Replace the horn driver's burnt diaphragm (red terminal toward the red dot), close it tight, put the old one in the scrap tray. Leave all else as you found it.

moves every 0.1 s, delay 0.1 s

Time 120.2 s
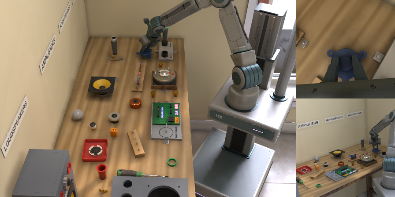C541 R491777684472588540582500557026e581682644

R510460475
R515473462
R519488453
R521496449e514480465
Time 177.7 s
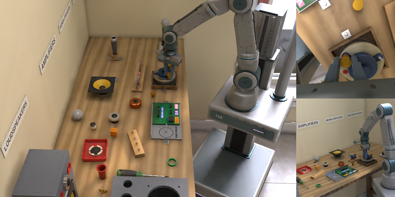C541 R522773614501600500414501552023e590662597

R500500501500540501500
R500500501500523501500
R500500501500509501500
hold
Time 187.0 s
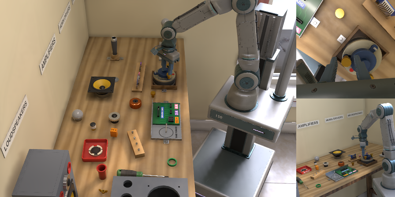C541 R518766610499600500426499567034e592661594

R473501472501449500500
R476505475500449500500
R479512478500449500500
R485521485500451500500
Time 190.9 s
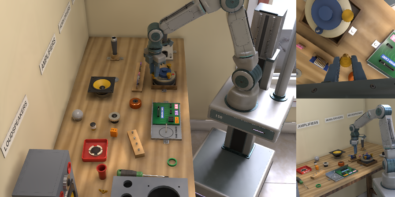C541 R504764604500600500570500428024e582665605

R503500528501445500500
R503500529501445500500
R503500528501446500500
R503504525501446499500e502505521
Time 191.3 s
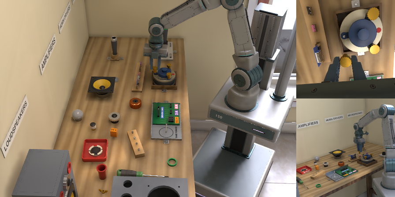C541 R505763616499600500600501499024e584666612

R502507522500448499500
R501511514500463500500
R500513506500480500500
R500509500500492500500
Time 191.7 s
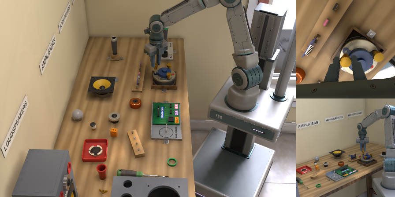C541 R505766625500600500578500563024e584668620

hold
hold
hold
R500504499500500500500
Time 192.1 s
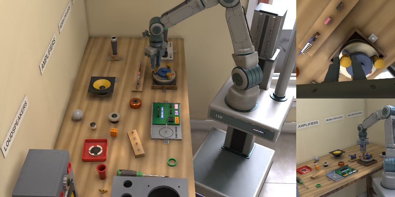C541 R506768625500600500573500568024e584669621

R501508499
R501510499
R500509500
hold
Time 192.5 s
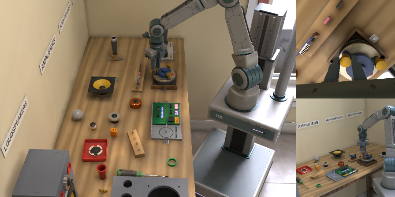C541 R506771625500600500573500568024e583669622

R500502500
hold
hold
hold
R501501499500502500500
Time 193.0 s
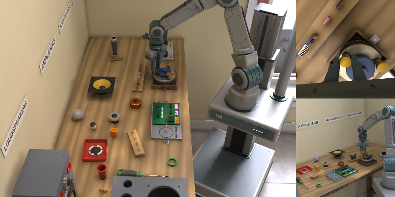C541 R505772625500600500573500568024e582670622

R501501500500515500500
R501501500500530500500
R501501500500543500500
R501501500499551500500
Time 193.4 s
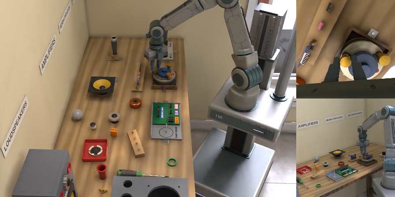C541 R505772625500600500589500545024e582669620

R501501500499555500500
R501501499499556500500
R502501499500555500500e499498491
R502501499500555501500
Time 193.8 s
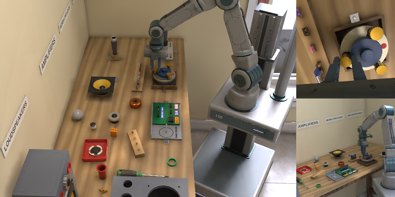C541 R506772625500600500595500469024e580668615

R502501499499556501500
R502500499499556500500
R502500499499555500500
R502500499499555500500
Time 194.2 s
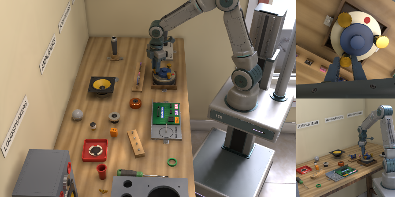C541 R506772625500600500544500410024e580667611

R502500499499555500500
R502500499499555500500e498499495
R501500499499556500500
R501500499499556500500
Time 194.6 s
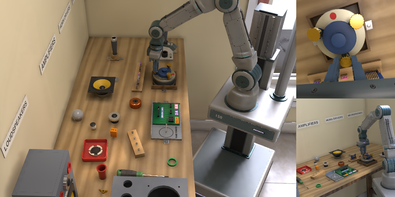C541 R506772625499600501467500406024e579667607

R501500499499556500500
R501500499498555500500
R501500499498555501500
R501500499499556501500e499500495
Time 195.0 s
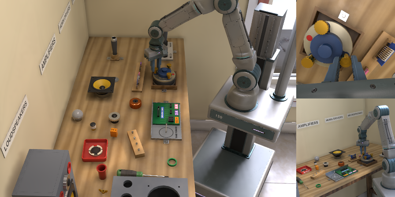C541 R506773625500600500409500457024e578667604

R501500499499556501500
R501500499499555501500
R501500499499555501500
R501500499499554500500
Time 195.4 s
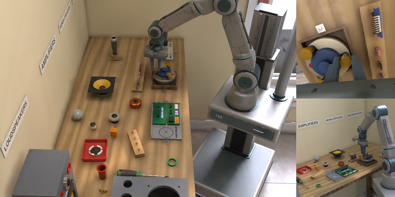C541 R505773625500600500406500535023e577667602

R501500499499549500500
R501500499499540500500
R501500499500524500500
R501500499500509500500
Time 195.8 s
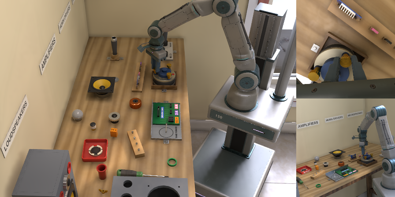C541 R505773625500600500446500584023e576667599

hold
hold
R501500499500500500510
hold
hold
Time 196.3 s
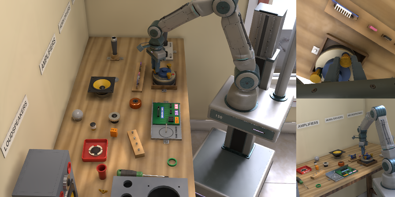C541 R505773625500600500449500586029e575667598

hold
R500500500500492500500e502500505
R500500500500477500500
R500500501500463500500
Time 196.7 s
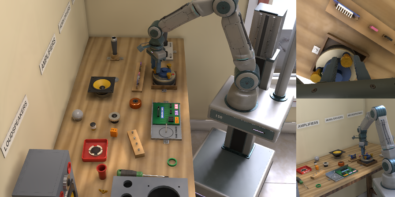C541 R506773624500600500445500583033e576667599

R500500500500453500500
R500500500501448500500
R500500500501445500500
R500500500501445499500
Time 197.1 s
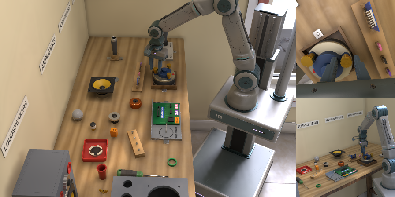C541 R506773624500600500406500535033e577667601

R500500500500445499500e502500510
R500500500500445499500
R500500501500446500500
R500500500501446500500
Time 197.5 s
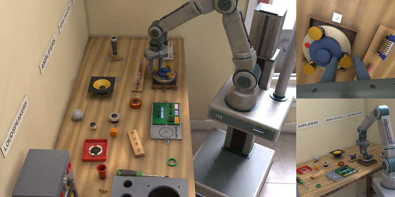C541 R506773625500600500410500457033e577667605

R500500500501445500500
R500499500501445500500
R500500500500446499500e503501510
R500500500500446499500
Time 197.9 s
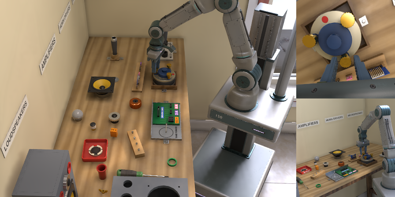C541 R506773624499600500468500405033e578667607

R500500501500445500500
R500500500501445500500
R501500500501445500500
R500500500501446499500e503502511
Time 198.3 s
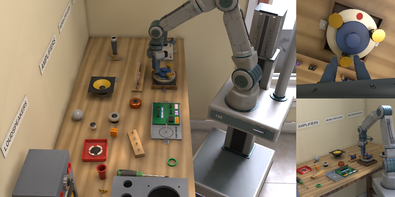C541 R506773625500600500545500411033e579667611

R500500500501446499500
R500500500500445500500
R500500500500445500500
R500500500500445500500
